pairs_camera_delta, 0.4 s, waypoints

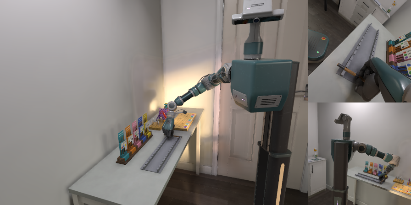R 124 250 1393, 11 91 40, -42 41 -81, 0, tips 17 35 107, 19 55 109, 6 43 74, -10 40 66, -21 39 60. Base. Camera 625, -5 -96 -26

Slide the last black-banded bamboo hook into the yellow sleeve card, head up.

position x=+0 y=+0 z=+0 thumb thumb_x=+0 thumb_y=+0 thumb_z=-1 index index_x=+0 index_y=-2 index_z=-1 middle middle_x=+0 middle_y=+0 middle_z=-2 ring ring_x=+0 ring_y=+0 ring_z=-2 little little_x=+0 little_y=+0 little_z=-2 | base forward=+0 left=+0 turn_left=+0.0
